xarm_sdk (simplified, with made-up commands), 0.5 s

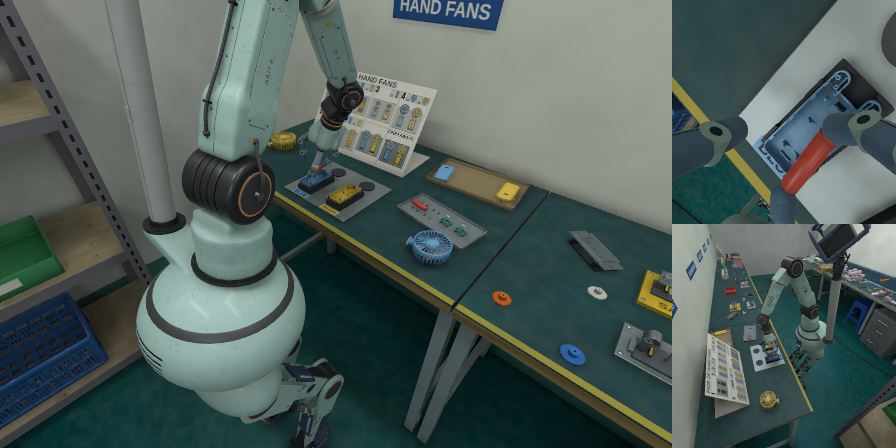R 330 186 85, -10 40 -91, 18 -89 -42, 54, tips 0 -34 146, 31 17 147, -31 17 147. Base. Camera -263 -483 572, 56 54 -63, 70 -72 0
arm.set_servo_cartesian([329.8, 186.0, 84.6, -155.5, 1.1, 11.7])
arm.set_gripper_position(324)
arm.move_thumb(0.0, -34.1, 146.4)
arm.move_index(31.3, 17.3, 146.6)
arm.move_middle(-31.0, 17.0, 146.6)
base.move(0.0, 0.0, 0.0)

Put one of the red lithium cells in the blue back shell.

arm.set_servo_cartesian([324.9, 197.8, 72.9, -155.6, 0.9, 0.4])
arm.set_gripper_position(234)
arm.move_thumb(0.0, -34.3, 146.4)
arm.move_index(21.3, 16.3, 144.6)
arm.move_middle(-21.1, 16.0, 144.6)
